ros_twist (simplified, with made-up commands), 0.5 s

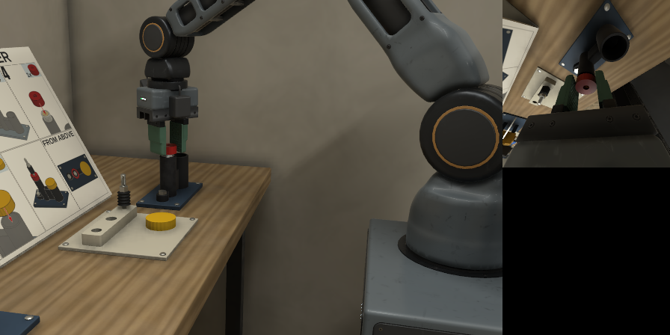R 540 -169 101, 0 1 -100, -58 -81 0, 31. Camera 186 741 318, 21 -94 -25, -97 -22 3

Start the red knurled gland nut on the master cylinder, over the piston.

twist: {linear: {x: 0.002, y: 0.000, z: 0.006}, angular: {x: -0.02, y: 0.01, z: -2.20}}
gripper: {position: 0.000}
